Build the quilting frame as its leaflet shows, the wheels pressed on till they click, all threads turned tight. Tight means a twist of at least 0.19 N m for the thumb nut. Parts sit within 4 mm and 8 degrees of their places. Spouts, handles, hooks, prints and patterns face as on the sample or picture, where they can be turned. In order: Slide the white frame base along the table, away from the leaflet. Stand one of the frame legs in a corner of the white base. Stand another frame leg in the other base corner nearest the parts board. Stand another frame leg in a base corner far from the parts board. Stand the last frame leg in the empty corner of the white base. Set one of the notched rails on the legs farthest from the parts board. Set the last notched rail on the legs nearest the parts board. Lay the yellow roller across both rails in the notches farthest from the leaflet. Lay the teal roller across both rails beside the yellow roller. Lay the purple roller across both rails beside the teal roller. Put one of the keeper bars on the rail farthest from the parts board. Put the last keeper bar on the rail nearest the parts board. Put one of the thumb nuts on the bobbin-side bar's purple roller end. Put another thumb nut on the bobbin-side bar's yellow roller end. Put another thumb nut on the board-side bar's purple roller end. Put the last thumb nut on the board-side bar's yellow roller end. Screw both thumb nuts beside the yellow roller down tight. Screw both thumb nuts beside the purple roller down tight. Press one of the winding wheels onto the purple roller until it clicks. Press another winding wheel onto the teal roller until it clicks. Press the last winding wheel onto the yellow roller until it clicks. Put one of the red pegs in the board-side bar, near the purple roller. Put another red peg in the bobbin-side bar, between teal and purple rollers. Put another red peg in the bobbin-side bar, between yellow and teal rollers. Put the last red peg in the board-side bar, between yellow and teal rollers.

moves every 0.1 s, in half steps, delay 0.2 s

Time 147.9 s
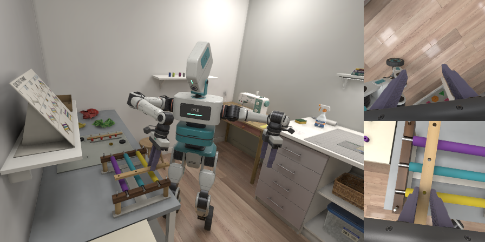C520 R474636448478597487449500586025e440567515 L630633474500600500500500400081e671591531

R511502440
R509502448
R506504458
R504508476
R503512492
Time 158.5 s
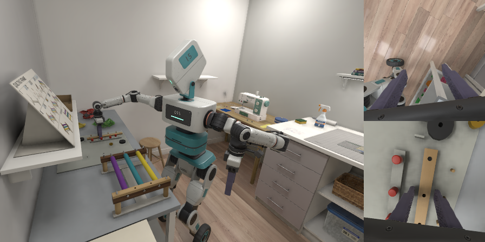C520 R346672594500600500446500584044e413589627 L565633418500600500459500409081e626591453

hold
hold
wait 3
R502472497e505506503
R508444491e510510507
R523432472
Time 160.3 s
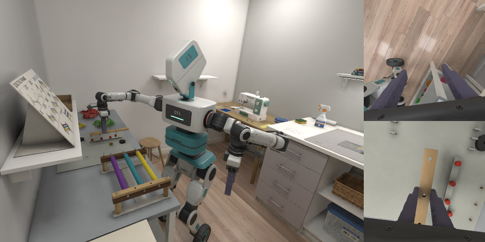C520 R372644560499600501447499585025e410588624 L565633418500600500459500409081e626591453

R557478415
R558478414e471468442
R558480414498502499500
R556482413
R556488413
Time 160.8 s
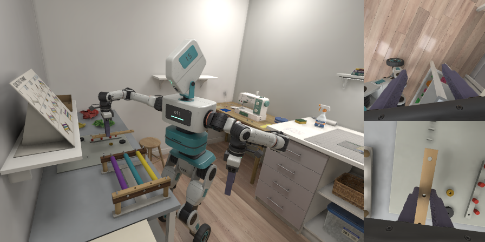C520 R387638536499600501448499585025e402582610 L565633418500600500459500409081e626591453

R558490414
R558492414e487470416
R556498417498502499500e493472418
R550504425
R542510441
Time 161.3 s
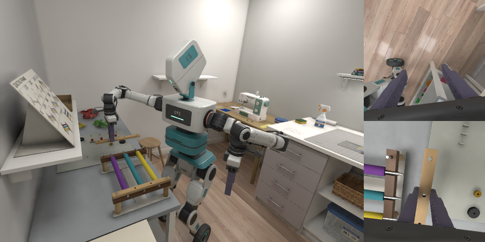C520 R403635512500600501449499586025e396573588 L565633418500600500459500409081e627591453

R531512458
R515508478
hold
hold
hold
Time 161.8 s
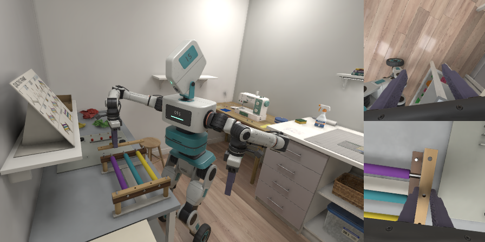C520 R411637500500600500449500586025e395571573 L565634418500600500459500409081e626591453

R512502489
R523506477
R524506475499500502500
R521506480
R512510489498500499500
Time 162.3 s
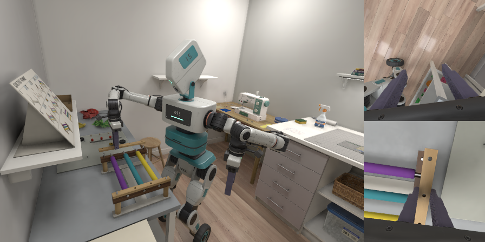C520 R414638497500600500450500586025e395571570 L565634418500600500459500409081e626591453

R502514497
R500514500
R500512500
hold
R500502500
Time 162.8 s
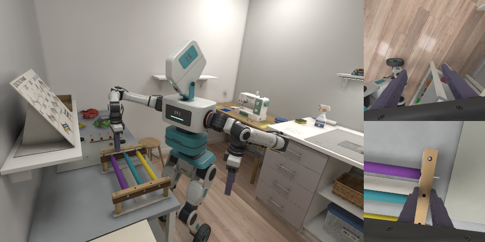C520 R416641495500600499450501586025e395572567 L565633418500600500459500409081e626591453

hold
hold
R500508500
R500514500
R500516500
R500514500
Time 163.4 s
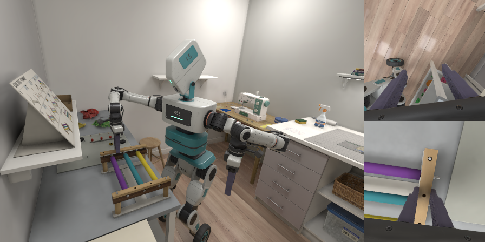C520 R416643495500600499449501586025e395572567 L565634418500600500459500409081e626591453

R499510502
hold
hold
R500498500
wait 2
R500506500502500501500
R500512500
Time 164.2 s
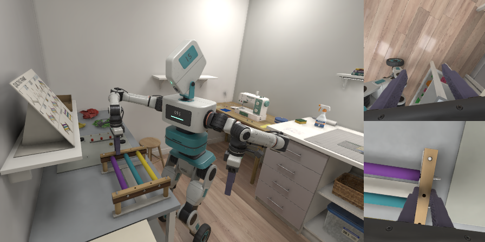C520 R416645495500600499449501586025e395574567 L565634418500600500459500409081e626591453

R500510500
hold
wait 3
R500500500500500500519
hold
hold
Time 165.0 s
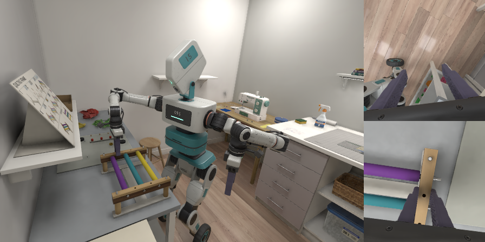C520 R416647495500600500449500586025e395574567 L565633418500600500459500409081e626591453

hold
hold
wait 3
R498474499497498505500
R490450501492498509500e503472517
R463446511487496515500
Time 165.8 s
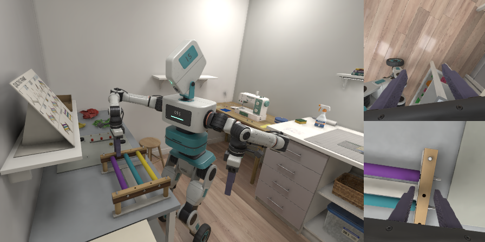C520 R416647495500600500449500586044e395574567 L565633418500600500459500409081e626591453

R434460523483496522500
R416492528480494525500
R408522529482494527500
R404538527482494527500
R407544524483494525500
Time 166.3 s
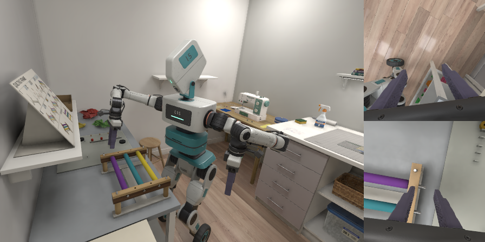C520 R403637499484598486446503584044e395572580 L565634418500600500459500409081e627591453

R411544522484496523500
R409546521485496522500
R408544518487494520500
R407542517489496519500
R406540511490496518500
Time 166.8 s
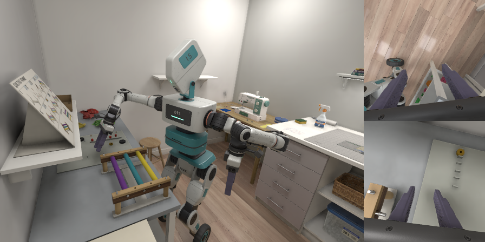C520 R378649505464588471441502581044e397582600 L565633418500600500459500409081e627591453

R403536507491496513500e507508512
R401530503492496512500e500504500
R402520499493498510500e495504487
R407510491496498507500e491500474
R415500483
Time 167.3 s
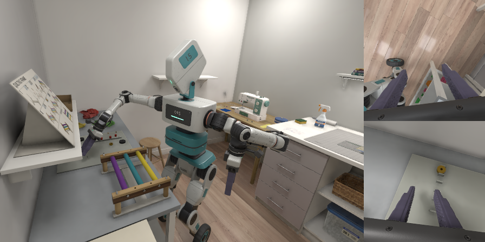C520 R352659508453579462437500578044e399586605 L565634418500600500459500409081e627591453

R434492480498498503500
R456490480
R476494489
R492496494
hold
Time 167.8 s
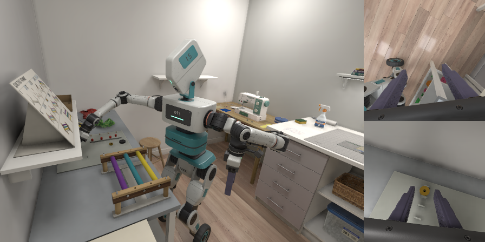C520 R331660505451577459435500576044e396586597 L565633418500600500459500409081e627591453

hold
hold
hold
R497518498
R492536494
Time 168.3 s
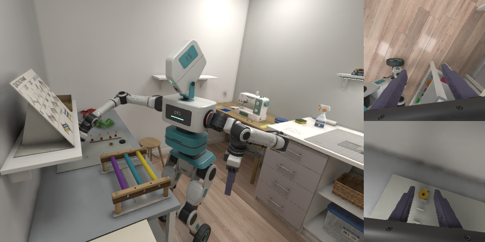C520 R330659504451576459436500577044e396586596 L565634418500600500459500409081e627591453

R490540491
R490532491
R492526494500502500500
R495520497
R498510496
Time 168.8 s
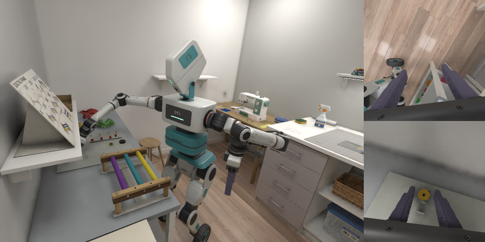C520 R328668502451577459436500577044e395588592 L565633418500600500459500409081e627591453

R498502499
hold
hold
R500500500500500500473
hold
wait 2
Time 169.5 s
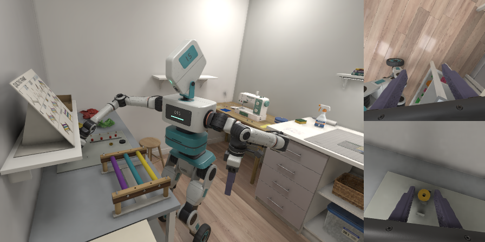C520 R327669502450577459436500577044e395589590 L565633418500600500459500409081e627591453

hold
hold
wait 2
R511480498498498499500
R527460492497496501500
R557462476496494502500e503486521
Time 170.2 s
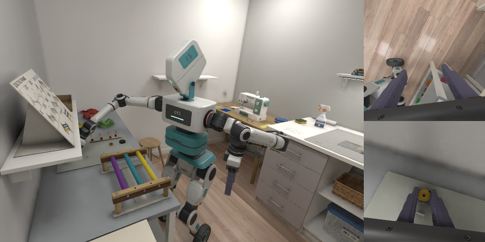C520 R328669502450577459436500577026e395589590 L565634418500600500459500409081e627591453

R578468459495492504500e504490512
R586478447495490504500e499494497
R584480441496488502500e496498488
R582478435496488502500e495496475
R580478431496488502500e494494467
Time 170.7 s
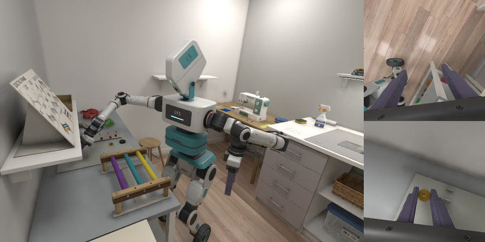C520 R346660492451573452431501572026e395587594 L565634418500600500459500409081e627591453

R577476429496488502500e494494459
R575476428496488502500e494496452
R575476428496488502500e495496446
R572476428497486501500e498492443
R571476427499486502500e500492440
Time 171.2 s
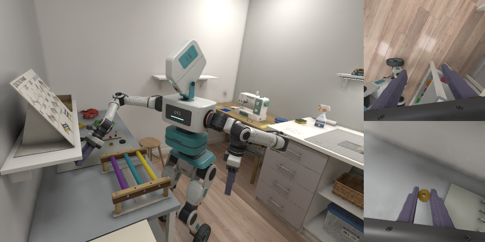C520 R367654473455571445423501564026e394585584 L565633418500600500459500409081e626591453

R570474424499486502500e503488435
R570474424499488502500e508486428
R570474424500488500500
R569474426502486501500
R568472425502486501500
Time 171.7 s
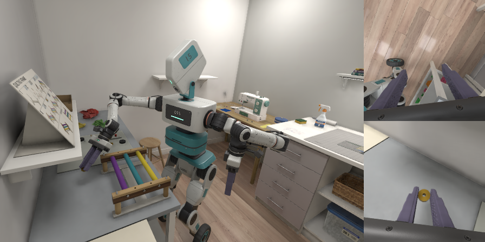C520 R387647452462569439416501554026e394583566 L565634418500600500459500409081e627591453

R569472423502488501500e525484423
R569474423500488500500e531482422
R569474423503486499500
R568474425503486499500
R569474426503488499500
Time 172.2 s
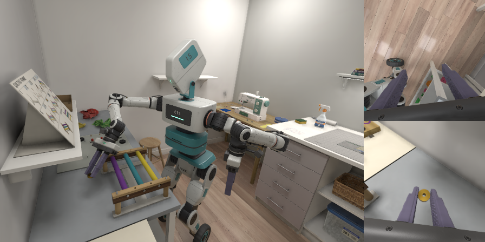C520 R406640431469571436410499543026e400579545 L565634418500600500459500409081e627591453

R569476426504488498500
R571478427504488498500
R574480429504488498500e561490435
R575488439504490498500
R572494454504492498500
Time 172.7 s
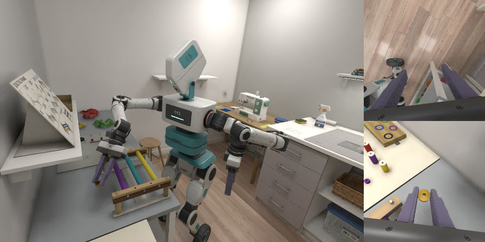C520 R425634410478574437405499532026e413577525 L565634418500600500459500409081e627591453

R557508483502492497500
R538518509501494498500
R517514514
R504504505
hold
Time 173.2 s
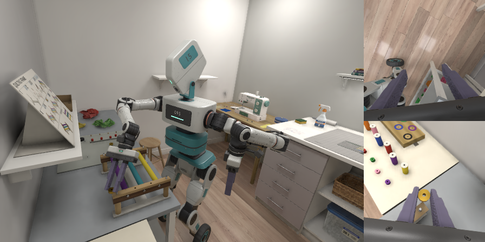C520 R440635404484576437403500525026e423577515 L565633418500600500459500409081e626591453

hold
R504502512
R508506524
R509506526
R510504521
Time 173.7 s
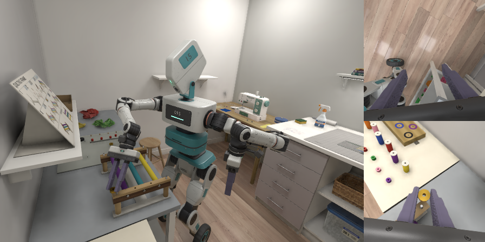C520 R441635406484576437403500526026e422577516 L565634418500600500459500409081e626591453

R505508513503500499500
R502514504
R500516500
R500514500
hold
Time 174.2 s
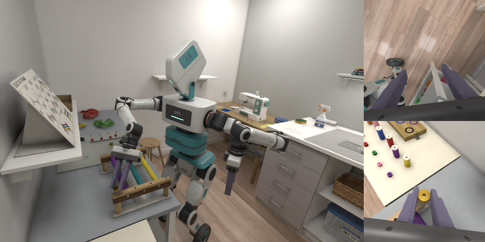C520 R443638410484577438403500526026e420577518 L565634418500600500459500409081e626591453

hold
R500500500
hold
R500502500
R500506500
R500512500499500502500
hold
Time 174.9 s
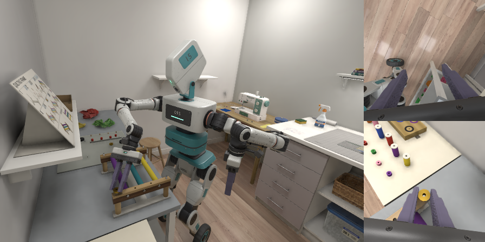C520 R442640410484577438403500526026e420578518 L565634418500600500459500409081e626591453

R499502497
hold
hold
R499502497498500499519
hold
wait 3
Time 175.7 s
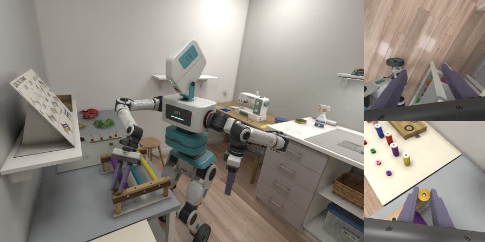C520 R442641410483577438403500526026e420579518 L565633418500600500459500409081e626591453

R500502500
hold
hold
hold
R496474507
R488452518500502500500
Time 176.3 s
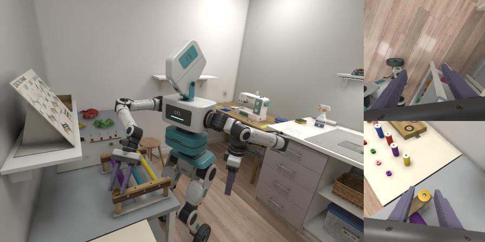C520 R442641409484576438403500526045e420579518 L565633418500600500459500409081e626591453

R470450545499504502500
R451460569497506501500
R441470581497506498500e441472581
R436482585498508499500e445478586
R436488585500508500500
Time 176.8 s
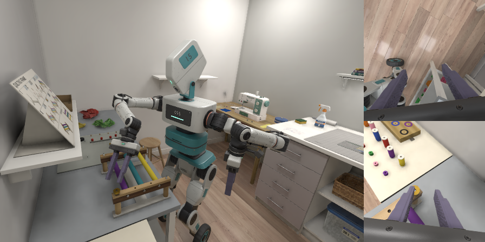C520 R436632419481575437404500528045e412573527 L565634418500600500459500409081e626591453

R434492583500508500500
R433496585498508499500
R433500585498508499500
R434502583500508500500e474502596
R434502583500508500500
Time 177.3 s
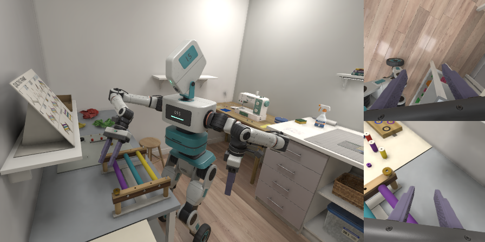C520 R419628442478574437406502535045e399571551 L565634418500600500459500409081e626591453

R434502583501508498500
R433506585501510498500
R432506582500510500500
R432508582500510500500
R434510583500510500500e515516589
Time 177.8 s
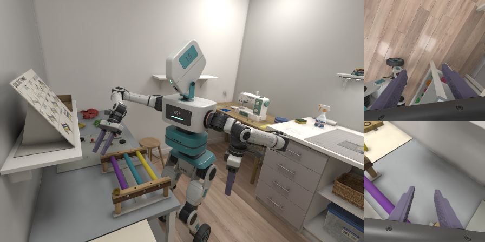C520 R400628465473574438409503542045e394575579 L565634418500600500459500409081e627591453

R434510583501510498500
R432510582501510498500
R431512581502508501500
R432514582502510501500
R432514582500510500500
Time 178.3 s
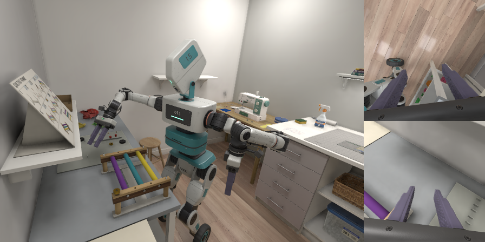C520 R382631488468573440414504550045e399581604 L565634418500600500459500409081e627591453

R432514582501510498500
R432514582503510499500
R432516580502510501500
R432518580500510500500
R432518582501510498500
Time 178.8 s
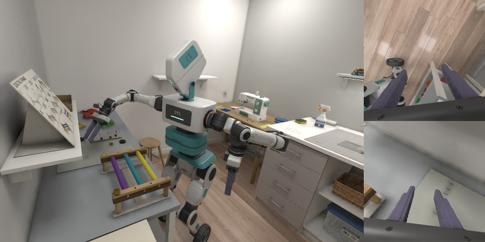C520 R363635511463574444418503558045e408587622 L565633418500600500459500409081e627591453

R431518581503510499500e526516525
R432520580502510501500e520514521
R432522580502510501500e518510517
R432524580503510499500e510508509
R432524580503510499500
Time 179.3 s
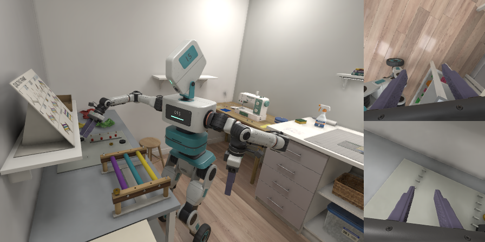C520 R345640534459574448424503565045e416591630 L565634418500600500459500409081e627591453

R430526578502510501500
R430528578502510501500
R431530577503510499500
R432534572504508501500
R434538566503508502500
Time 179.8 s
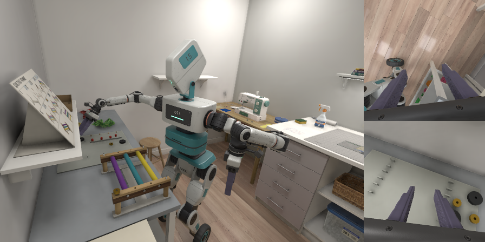C520 R326647556454575453430502571045e417592632 L565633418500600500459500409081e627591453

R440540556502508501500
R454540539502506501500
R467534521502506501500
R483520510
hold
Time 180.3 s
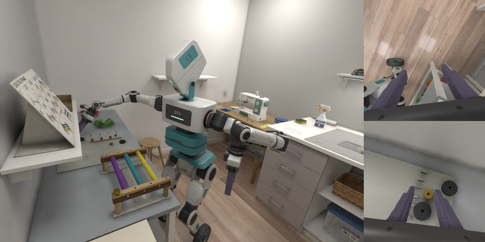C520 R309657572452576457435501576045e411590625 L565633418500600500459500409081e627591453

R500500500502500501500
hold
hold
R493516496
R487532491
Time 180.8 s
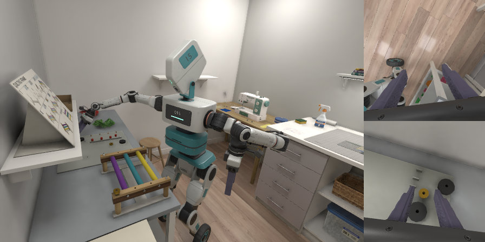C520 R307660573450576459436500577045e410589623 L565634418500600500459500409081e627591453

R486536488
R490532491
R492526494
R493520496
hold
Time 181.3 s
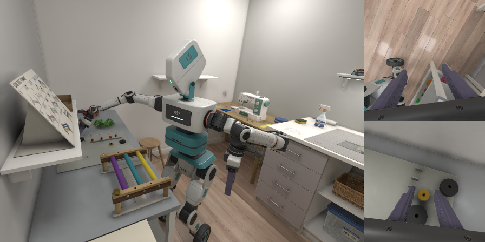C520 R305667571451576459436500577045e406589618 L565633418500600500459500409081e626591453

hold
hold
R500500500
R500500500500500500472
hold
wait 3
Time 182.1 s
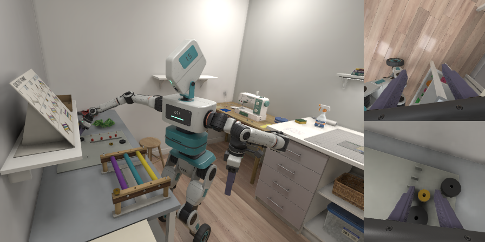C520 R304669570450576459436500577045e405589616 L565633418500600500459500409081e627591453

hold
hold
hold
R508478491500496500500
R522456481503494499500
R547448462503490499500
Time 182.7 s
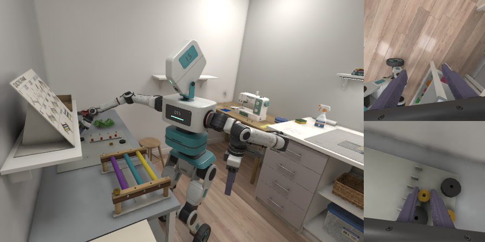C520 R304669570451577459436500576027e405589616 L565633418500600500459500409081e627591453

R569452445502486501500
R579458437503482502500
R581462437504482501500
R582466435503482499500
R585470434503480499500e517512514
